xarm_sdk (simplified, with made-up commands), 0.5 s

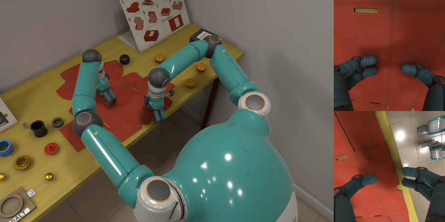R 412 -55 27, 11 0 -99, -96 25 -11, 44, tips 0 -31 129, 12 30 131, -12 30 131. L 628 29 2, -10 -7 -99, 100 -1 -10, 41, tips 0 29 126, 12 -30 131, -12 -29 131. Base. Camera -80 407 883, 42 -47 -78, -70 -71 5
right.set_servo_cartesian([412.4, -55.2, 26.6, -173.7, 1.7, -104.6])
right.set_gripper_position(295)
right.move_thumb(0.0, -31.1, 129.2)
right.move_index(11.5, 29.7, 130.7)
right.move_middle(-11.5, 29.8, 130.7)
left.set_servo_cartesian([628.0, 28.7, 1.7, -174.4, 3.9, 89.7])
left.set_gripper_position(277)
left.move_thumb(0.0, 28.5, 126.2)
left.move_index(11.5, -30.0, 130.5)
left.move_middle(-11.5, -29.5, 130.7)
base.move(0.0, 0.0, 0.0)

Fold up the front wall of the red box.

right.set_servo_cartesian([415.3, -55.2, 26.6, -173.8, 1.7, -104.6])
right.set_gripper_position(301)
right.move_thumb(0.0, -31.2, 129.1)
right.move_index(11.5, 30.0, 130.8)
right.move_middle(-11.5, 30.1, 130.8)
left.set_servo_cartesian([625.0, 29.7, -11.8, -172.5, 3.8, 89.7])
left.set_gripper_position(331)
left.move_thumb(0.0, 37.6, 136.3)
left.move_index(11.5, -29.5, 130.5)
left.move_middle(-11.5, -29.7, 130.7)
base.move(0.0, -0.1, 0.0)
